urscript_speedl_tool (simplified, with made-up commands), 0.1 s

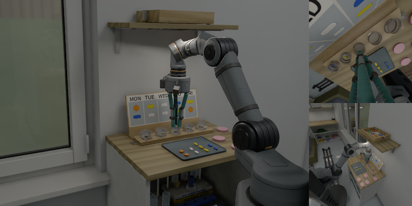R 97 391 1190, 0 100 -1, 81 1 59, 14. Base. Camera 1253, 1 25 97, 100 -2 0

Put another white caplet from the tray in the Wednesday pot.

speedl(in_tool([0.041, 0.012, 0.004, 0.00, 0.00, 0.00]), a=5)
rq_move(233)
set_base([0.000, 0.000, 0.00])
